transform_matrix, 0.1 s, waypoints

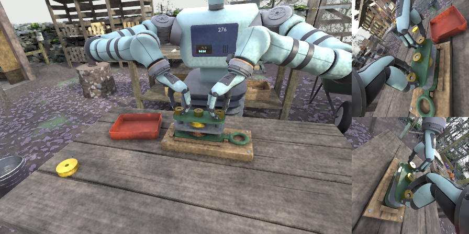R 466 -62 121, 0 -1 -100, 34 94 -1, 20, tips 13 24 104, 18 56 105, 3 57 105. L 466 59 120, 0 1 -100, -74 67 1, 20, tips 12 -25 104, 18 -57 105, 3 -57 104. Base. Camera 932 80 377, -82 -27 -50, -28 96 -7
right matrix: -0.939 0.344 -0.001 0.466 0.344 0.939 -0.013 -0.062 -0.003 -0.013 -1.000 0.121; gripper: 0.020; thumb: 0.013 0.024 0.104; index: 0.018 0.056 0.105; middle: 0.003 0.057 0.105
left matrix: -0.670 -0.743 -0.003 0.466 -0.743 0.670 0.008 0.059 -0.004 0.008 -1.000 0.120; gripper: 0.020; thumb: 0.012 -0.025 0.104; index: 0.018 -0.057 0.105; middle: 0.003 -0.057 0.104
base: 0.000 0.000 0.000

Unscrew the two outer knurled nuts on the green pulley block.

right matrix: -0.997 0.079 0.005 0.467 0.079 0.997 -0.007 -0.061 -0.006 -0.006 -1.000 0.121; gripper: 0.005; thumb: 0.014 0.041 0.098; index: 0.018 0.045 0.101; middle: 0.003 0.051 0.103
left matrix: -0.446 -0.895 -0.005 0.466 -0.895 0.446 0.005 0.059 -0.002 0.007 -1.000 0.120; gripper: 0.006; thumb: 0.015 -0.045 0.096; index: 0.017 -0.043 0.101; middle: 0.004 -0.050 0.102
base: 0.000 0.001 0.001
